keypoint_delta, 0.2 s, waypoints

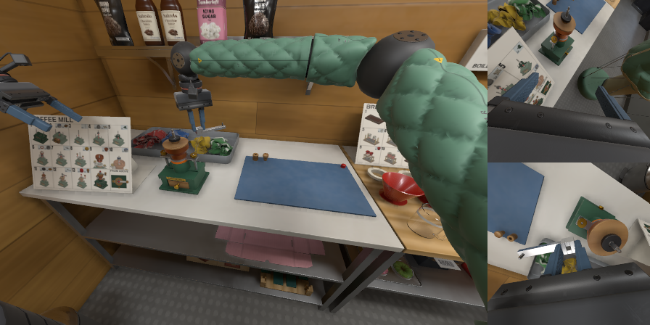R -165 238 561, 1 100 0, -87 0 -50, 23. L -522 175 451, 69 72 4, 21 -15 -96, 110. Camera 486, 0 58 82, 100 0 0

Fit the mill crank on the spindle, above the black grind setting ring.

R461476490495500485506500515 L500500500500500500499501500
